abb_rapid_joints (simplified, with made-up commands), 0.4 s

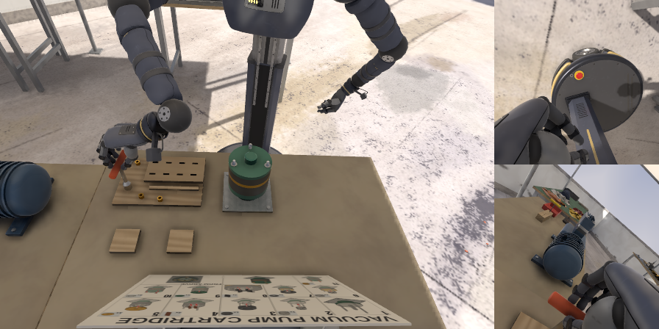R joints 83 13 -113 59 52 -99 129, 654 -247 959, 7 -31 -95, 22 -92 32, 14, tips 15 33 124, 21 62 125, 4 62 125, -12 60 122, -27 58 110. L joints -24 48 -108 57 -114 -61 -46, -142 291 688, 43 -88 -22, 10 -20 97, 0, tips 15 -36 125, 16 -57 125, 6 -43 74, -10 -40 66, -22 -39 60. Torso joints 788. Base. Camera 1024 144 1490, -65 -11 -75, -23 97 6
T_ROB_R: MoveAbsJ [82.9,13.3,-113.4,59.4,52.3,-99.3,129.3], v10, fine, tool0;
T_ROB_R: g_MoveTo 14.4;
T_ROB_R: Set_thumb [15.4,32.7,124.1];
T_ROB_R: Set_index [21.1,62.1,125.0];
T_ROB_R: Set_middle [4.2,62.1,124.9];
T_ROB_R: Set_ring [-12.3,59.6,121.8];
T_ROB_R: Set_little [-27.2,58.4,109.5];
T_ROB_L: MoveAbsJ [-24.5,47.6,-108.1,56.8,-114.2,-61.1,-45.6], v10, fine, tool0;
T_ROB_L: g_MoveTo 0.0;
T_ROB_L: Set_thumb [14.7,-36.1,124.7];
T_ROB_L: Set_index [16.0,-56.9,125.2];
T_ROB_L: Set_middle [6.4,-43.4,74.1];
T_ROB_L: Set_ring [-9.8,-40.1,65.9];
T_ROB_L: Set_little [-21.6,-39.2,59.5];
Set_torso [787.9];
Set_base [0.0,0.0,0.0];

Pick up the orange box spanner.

T_ROB_R: MoveAbsJ [83.3,13.6,-113.2,60.0,52.4,-99.7,129.3], v10, fine, tool0;
T_ROB_R: g_MoveTo 0.3;
T_ROB_R: Set_thumb [16.4,49.7,119.1];
T_ROB_R: Set_index [20.5,53.3,122.0];
T_ROB_R: Set_middle [4.2,57.6,123.1];
T_ROB_R: Set_ring [-12.1,58.1,121.5];
T_ROB_R: Set_little [-26.9,59.4,109.5];
T_ROB_L: MoveAbsJ [-24.5,47.6,-108.1,56.8,-114.2,-61.1,-45.5], v10, fine, tool0;
T_ROB_L: Set_thumb [14.5,-36.1,124.7];
T_ROB_L: Set_index [15.8,-57.5,125.4];
T_ROB_L: Set_middle [6.4,-43.3,74.1];
T_ROB_L: Set_little [-21.4,-39.2,59.6];
